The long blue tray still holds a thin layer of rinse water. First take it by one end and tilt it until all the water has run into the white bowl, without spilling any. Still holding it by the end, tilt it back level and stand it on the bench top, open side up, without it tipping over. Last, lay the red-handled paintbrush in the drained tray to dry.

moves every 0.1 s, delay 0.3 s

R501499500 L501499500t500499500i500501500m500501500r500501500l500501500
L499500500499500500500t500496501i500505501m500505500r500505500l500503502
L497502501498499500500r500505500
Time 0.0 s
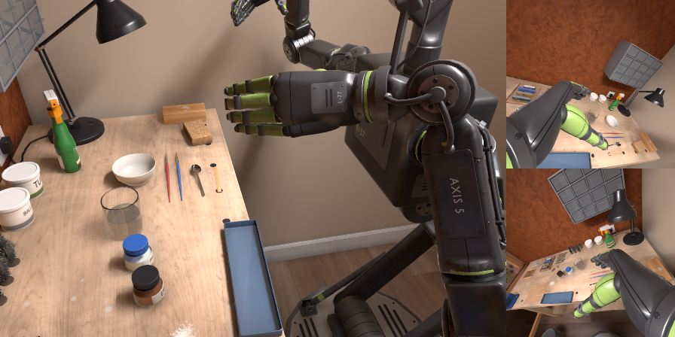C535 R506563513499551414401509507096t515488623i521606624m504606625r487607622l472604602e541606582 L509559385460543581592513538096t515512623i521394624m504394625r487393622l472396602e572610326

L493506503495499501500t500493502i500504501m500501500
L489510506492499501500t500498500i500501500m500501500r500501500
L484513508488497501500m500501500
L480517511485496501500i500499500
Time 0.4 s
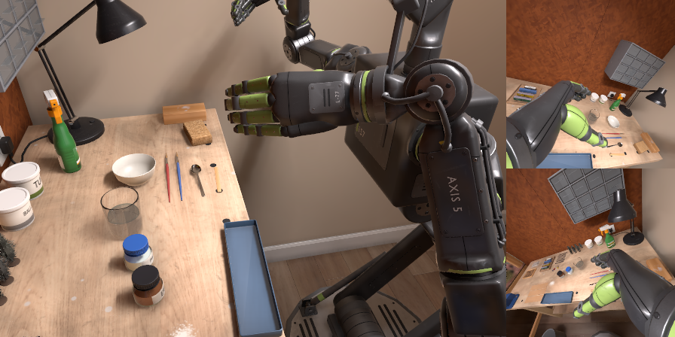C535 R507563513499551414401509507096t515488623i521606624m504606625r487607622l472604602e541606582 L508560386459545579591514539095t515509624i521399625m504398625r488398622l472398604e571609326

L477520512484496501500t500501500
L476521512483496501500
L476522513482496501500
L476521513482497502500
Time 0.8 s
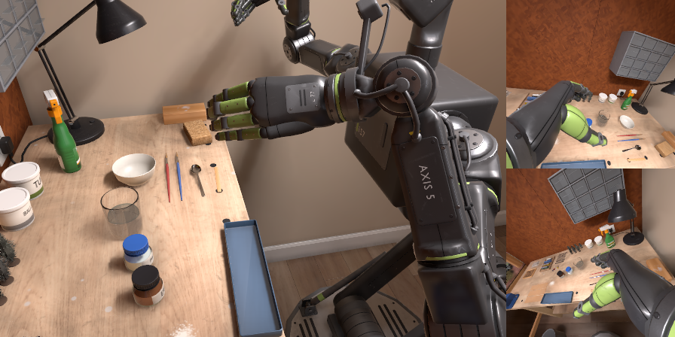C535 R507563513499551414401509507096t515488623i521606624m504606625r487607622l472604602e541606582 L498568390455561565589524539093t515507624i521399625m504399625r488398622l472399604e565608328

L476522513482496502500
L477522513483496501500
L478524514483497500500
L479528515482497499500
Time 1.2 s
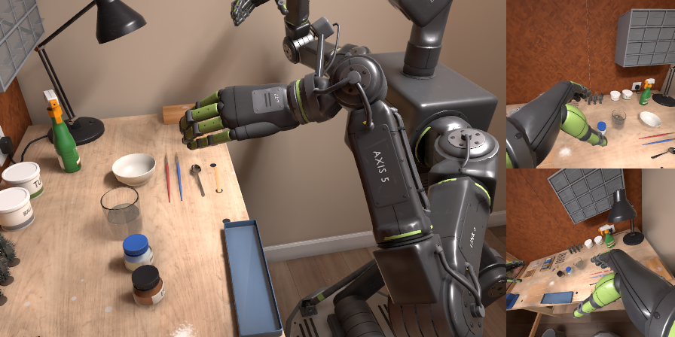C535 R506563513499551414401509507096t515488623i521606624m504606625r487607622l472604602e541606582 L488578394451574547587535536093t515507624i521399625m504399625r488398622l472399604e558606332

L484532517483497497500
R501499499 L489536519484498495500
L497540520486500492500
L505543520489501489500
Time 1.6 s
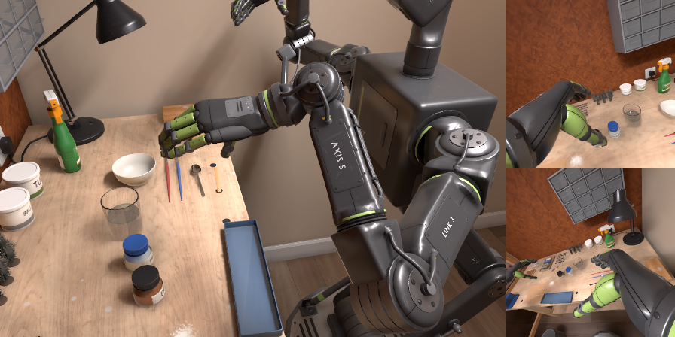C535 R506563513499551414401510507096t515488623i521606624m504606625r487607622l472604602e541606582 L477592401451585520586543529093t515507624i521399625m504399625r488398622l472399604e545606340

L515543519493502486500
L522540518497503485500e492509510
L527538517500503484500e496502505
L528537516501503483500e499492499
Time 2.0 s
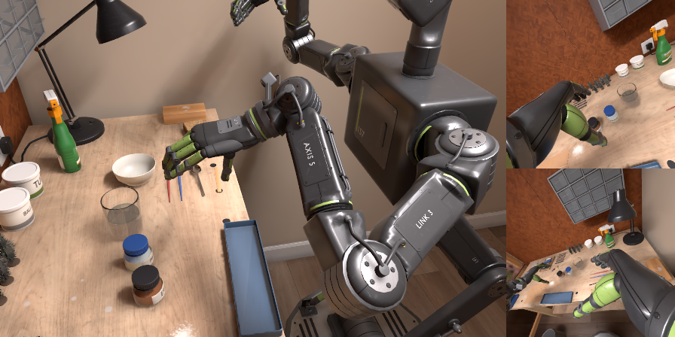C535 R506563513499551414401510507096t515488623i521606624m504606625r487607622l472604602e541606582 L478609409463593505591535521093t515507624i521399625m504399625r488398622l472399604e539608345

L527538514501503484500e500494499
L523539513501502486500e499507502
L516537509501502490500
L509532504501501495500
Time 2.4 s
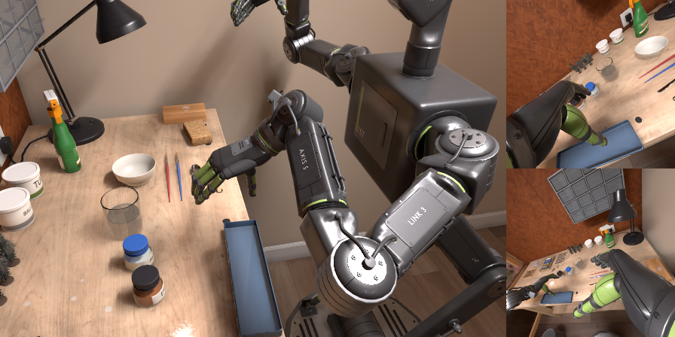C535 R506563513499551414401510507096t515488623i521606624m504606625r487607622l472604602e541606582 L490627417486599506598513517093t515507624i521399625m504399625r488398622l472399604e537609348

L504524501
L502515500
L501508499500500500500
hold
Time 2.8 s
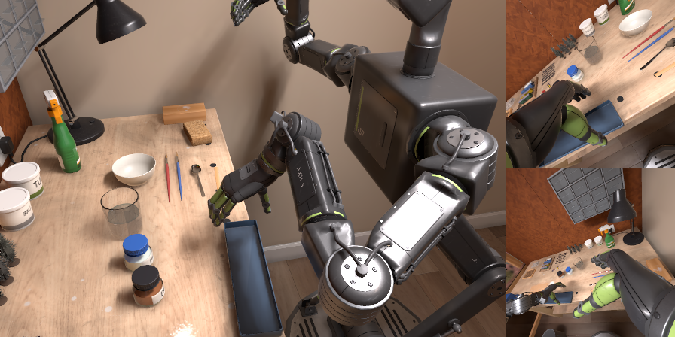C535 R506563513499551414401510507096t515488623i521606624m504606625r487607622l472604602e541606582 L496643420499600507599500515093t515507624i521399625m504399625r488398622l472399604e538615348

hold
R501499499
hold
hold
L502498498
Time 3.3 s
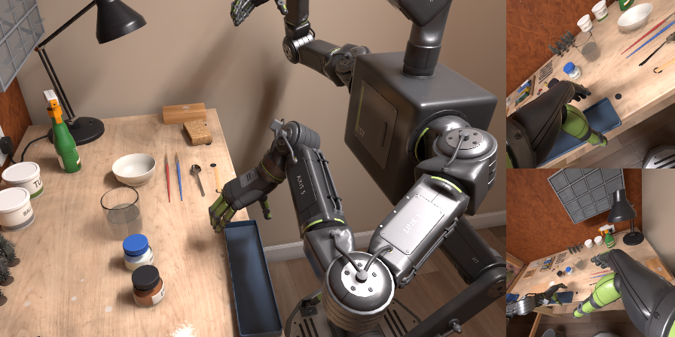C535 R506563513499551414401510507096t515488623i521606624m504606625r487607622l472604602e541606582 L496646420499600507599500515093t515507624i521399625m504399625r488398622l472399604e539617348

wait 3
L500502499
L500506499
L500513498500499500500
L500518497
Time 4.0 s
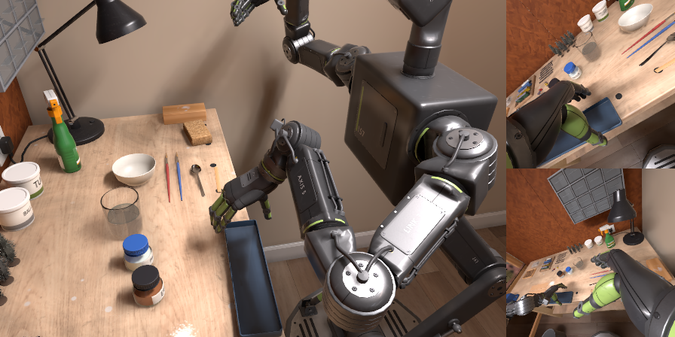C535 R506563513499551414401510507096t515488623i521606624m504606625r487607622l472604602e541606582 L496645420499600507599500515093t515507624i521399625m504399625r488398622l472399604e539617348

L501519498
L501517499
L501512499
L501508499
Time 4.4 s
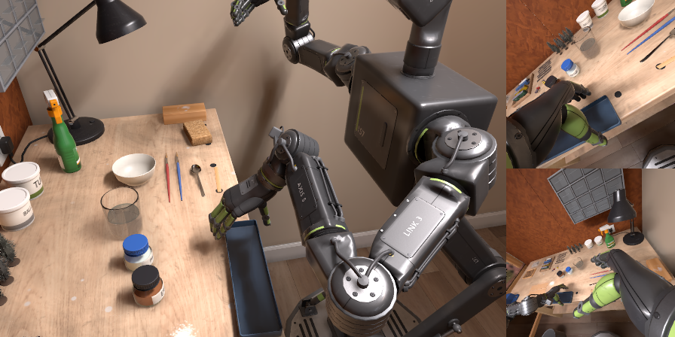C535 R506563513499551414401510507096t515488623i521606624m504606625r487607622l472604602e541606582 L496652419499600507599500516093t515507624i521399625m504399625r488398622l472399604e541621347

L501503500
hold
hold
hold
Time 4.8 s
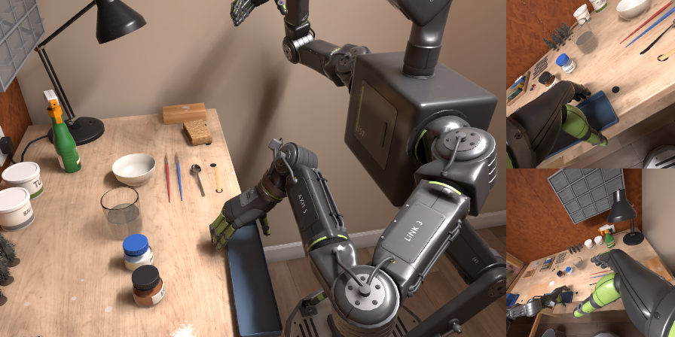C535 R506563513499551414401510507096t515488623i521606624m504606625r487607622l472604602e541606582 L496657419499600507599500516093t515507624i521399625m504399625r488398622l472399604e542624347

L501499499t500495500i500505500m500505500r500505500l500504502
hold
Lt500495500i500504500m500505500r500505500
Lt500496500i500504500m500505500r500505500l500503501
Lt500495500i500504500m500505500r500505500
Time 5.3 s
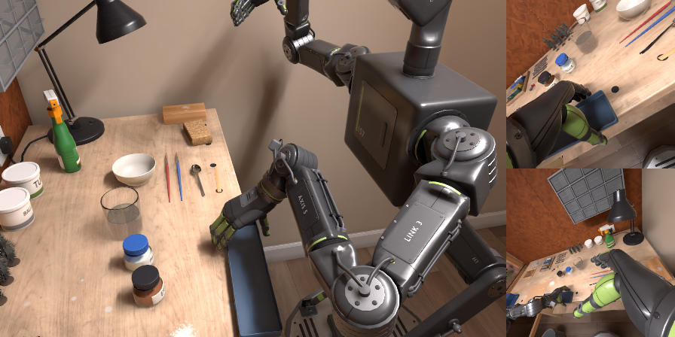C535 R506563513499551414401510507096t515488623i521606624m504606625r487607622l472604602e541606582 L496657419499600507599500516087t515504625i521402626m504402625r488401622l472401605e542624347

Lt500495500i500504500m500505500r500505500
Lt500495500i500504500m500505500r500505500l501509503
Lt500495500i500504500m500505500r500505500l501513503
Lt499500500i500504500m500499500r500501500
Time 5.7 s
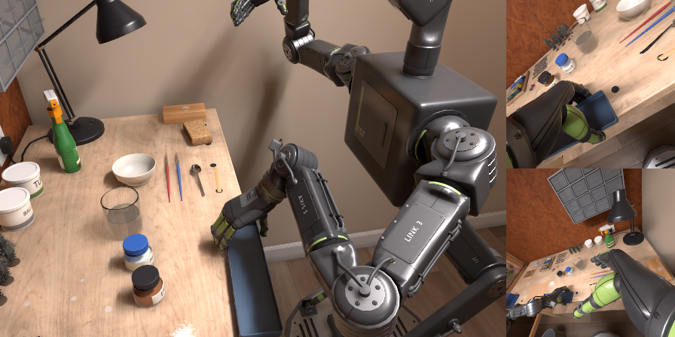C535 R506563513499551414401510507096t515488623i521606624m504606625r487607622l472604602e541606582 L496657419499600507599500516076t515498624i521408626m504408625r488407622l472405607e542624347

Lt500494500i500502500m500501500r500501500l500499500
Lt500480500i500506501m500504500r500502500
Lt501468497i500512500m500508499r500504500
Lt501468497i500516500m500509499l500502501
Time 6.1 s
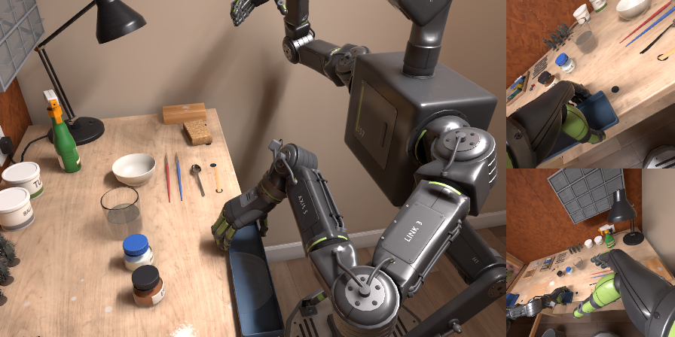C535 R506563513499551414401510507096t515488623i521606624m504606625r487607622l472604602e541606582 L496657419499600507599500516073t516498624i521411625m504410625r488411622l473415609e542624347

Lt501469496i500517499m500510499r500505500
Ll500502500
Lt500469496m500510499l500499500
Lr500505500
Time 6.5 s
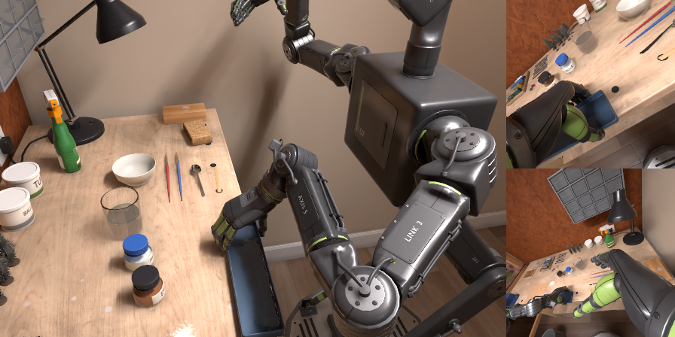C535 R506563513499551414401510507096t515488623i521606624m504606625r487607622l472604602e541606582 L496657419499600507599500516069t516495625i521410626m504410625r487410621l473412609e542624347

Ll500501500
Ll500501500
L501497499
L501493499
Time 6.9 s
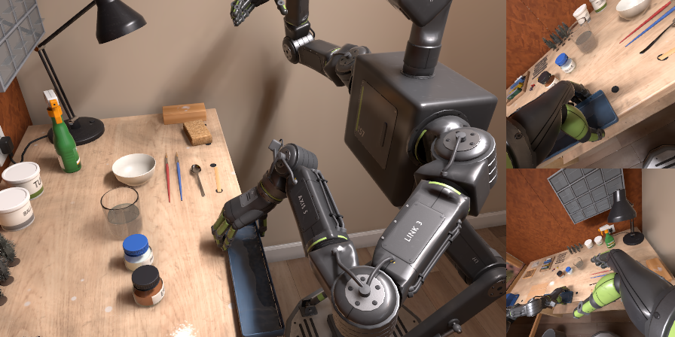C535 R506563513499551414401510507096t515488623i521606624m504606625r487607622l472604602e541606582 L496657419499600507599500516069t516495625i521410625m504410625r487410621l473412610e542624347

L501488499r501505500l500501500
L501485500499499500500e493489501
L501484500
L501485500499500500500
